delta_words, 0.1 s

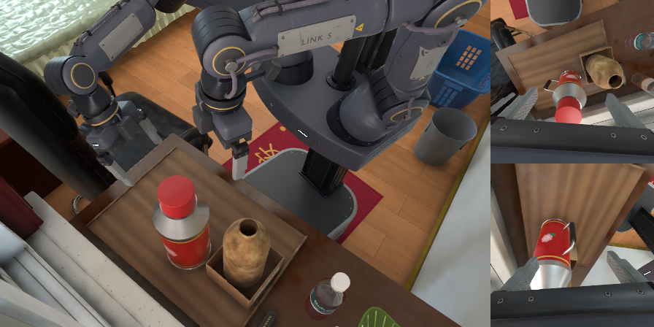R -194 633 440, 41 90 -15, 35 0 94, 110. L -16 502 379, 0 100 0, 47 0 -88, 110. Base. Camera 889, 4 82 57, 100 -5 0

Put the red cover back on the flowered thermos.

done
